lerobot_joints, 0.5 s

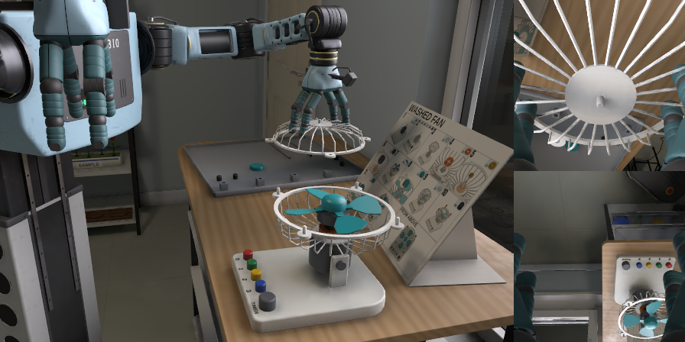R joints -15 111 46 121 -57 103 101, 343 -290 371, 0 0 -100, -57 82 0, 112, tips 19 -66 131, 19 66 131, -19 66 131, -19 -66 131. L joints 87 65 -77 106 -89 101 -83, 459 305 238, 0 1 -100, -55 -84 -1, 112, tips 16 65 131, 19 -66 131, -19 -64 131, -19 64 131. Torso joints 733. Base. Camera 676 -653 483, -34 88 -34, 93 36 1
{"right_j1.pos": -14.9, "right_j2.pos": 110.9, "right_j3.pos": 45.7, "right_j4.pos": 121.0, "right_j5.pos": -56.6, "right_j6.pos": 102.8, "right_j7.pos": 101.1, "right_grip.pos": 100, "right_thumb_x.pos": 18.6, "right_thumb_y.pos": -65.9, "right_thumb_z.pos": 131.1, "right_index_x.pos": 18.6, "right_index_y.pos": 65.7, "right_index_z.pos": 131.2, "right_middle_x.pos": -18.6, "right_middle_y.pos": 65.7, "right_middle_z.pos": 131.2, "right_ring_x.pos": -18.6, "right_ring_y.pos": -65.7, "right_ring_z.pos": 131.2, "left_j1.pos": 87.2, "left_j2.pos": 65.5, "left_j3.pos": -76.5, "left_j4.pos": 105.5, "left_j5.pos": -88.8, "left_j6.pos": 100.9, "left_j7.pos": -83.3, "left_grip.pos": 100, "left_thumb_x.pos": 16.5, "left_thumb_y.pos": 64.7, "left_thumb_z.pos": 130.8, "left_index_x.pos": 18.6, "left_index_y.pos": -66.1, "left_index_z.pos": 130.9, "left_middle_x.pos": -18.6, "left_middle_y.pos": -64.3, "left_middle_z.pos": 131.3, "left_ring_x.pos": -18.6, "left_ring_y.pos": 64.3, "left_ring_z.pos": 131.4, "t1.pos": 733.1, "forward.pos": 0.0, "left.pos": 0.0, "turn_left.pos": 0.0}

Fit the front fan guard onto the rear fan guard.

{"right_j1.pos": -15.2, "right_j2.pos": 110.7, "right_j3.pos": 46.1, "right_j4.pos": 121.1, "right_j5.pos": -56.6, "right_j6.pos": 103.0, "right_j7.pos": 101.2, "right_grip.pos": 100, "right_thumb_x.pos": 18.6, "right_thumb_y.pos": -65.8, "right_thumb_z.pos": 131.2, "right_index_x.pos": 18.6, "right_index_y.pos": 65.7, "right_index_z.pos": 131.2, "right_middle_x.pos": -18.6, "right_middle_y.pos": 65.7, "right_middle_z.pos": 131.2, "right_ring_x.pos": -18.6, "right_ring_y.pos": -65.7, "right_ring_z.pos": 131.2, "left_j1.pos": 90.9, "left_j2.pos": 33.7, "left_j3.pos": -79.1, "left_j4.pos": 87.2, "left_j5.pos": -90.0, "left_j6.pos": 101.1, "left_j7.pos": -94.0, "left_grip.pos": 100, "left_thumb_x.pos": 18.9, "left_thumb_y.pos": 63.6, "left_thumb_z.pos": 131.6, "left_index_x.pos": 18.6, "left_index_y.pos": -64.3, "left_index_z.pos": 132.1, "left_middle_x.pos": -18.6, "left_middle_y.pos": -63.8, "left_middle_z.pos": 132.1, "left_ring_x.pos": -18.6, "left_ring_y.pos": 62.5, "left_ring_z.pos": 132.2, "t1.pos": 732.8, "forward.pos": -0.1, "left.pos": 0.1, "turn_left.pos": 0.0}
